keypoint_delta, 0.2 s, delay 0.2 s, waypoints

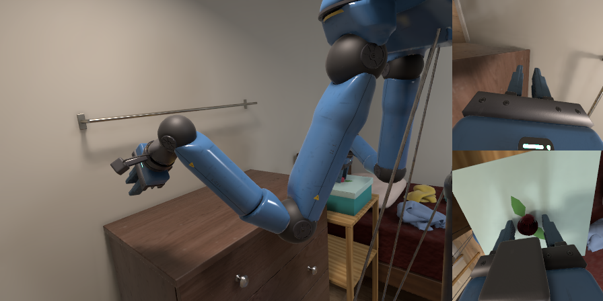R 545 428 1250, -15 98 15, 70 0 71, 59. L -249 176 610, -66 58 49, -31 -79 52, 22. Base. Camera 558, -2 18 98, 100 10 0

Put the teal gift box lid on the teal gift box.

R505480495489500489511500511 L500500500493483511507517488 B500500500
